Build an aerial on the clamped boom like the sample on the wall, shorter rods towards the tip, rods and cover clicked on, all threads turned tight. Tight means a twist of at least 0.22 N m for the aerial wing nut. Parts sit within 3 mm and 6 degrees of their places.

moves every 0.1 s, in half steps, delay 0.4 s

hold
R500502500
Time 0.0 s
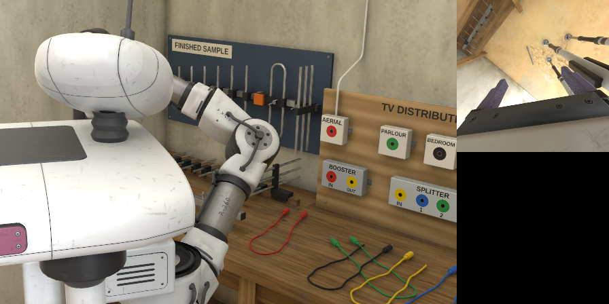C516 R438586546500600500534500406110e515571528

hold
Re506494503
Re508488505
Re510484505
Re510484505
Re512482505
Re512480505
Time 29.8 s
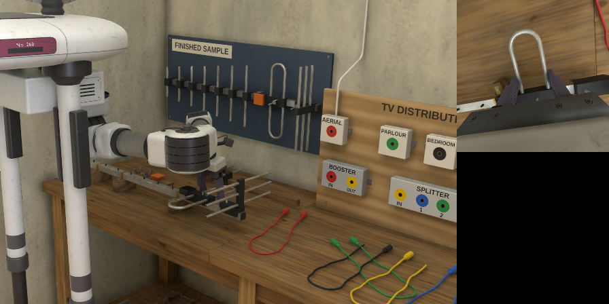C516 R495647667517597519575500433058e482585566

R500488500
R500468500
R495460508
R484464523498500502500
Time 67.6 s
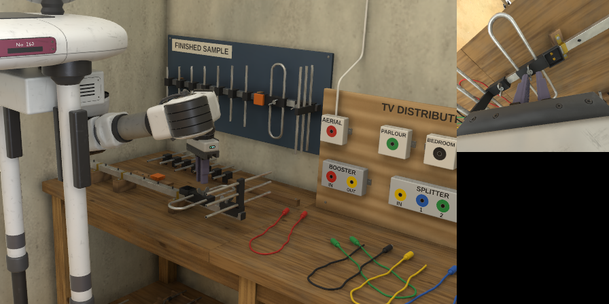C516 R487634663501600500443500582015e485567575

R465514569500412500500e539528580
R463512567500412500500e534530582
R463512567500412500500
R465512569500414500500
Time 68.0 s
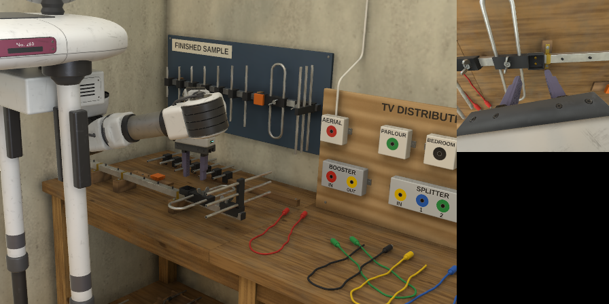C516 R480635677501600500407500538054e494571590

R465514569500414500500
R465514569502412500500
R463514567502412502500
R463512567500412500500
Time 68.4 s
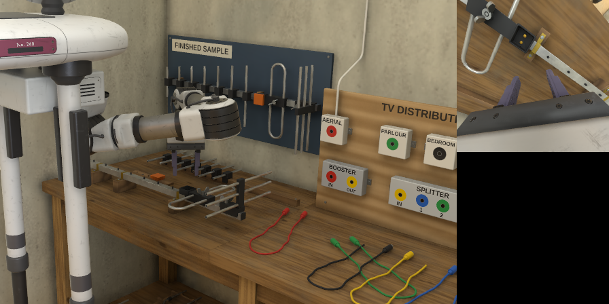C516 R472638691501600500403500474054e500576608

R465512569500412500500
R465512569500412500500
R465514569502414500500
R465512569502414500500
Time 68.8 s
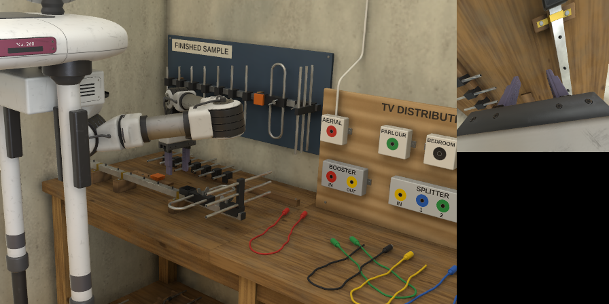C516 R465641706500600500438500422054e502580627

R465512569500412500500
R465512567500412500500
R466514563500416500500
R471516555502428500500e478522558
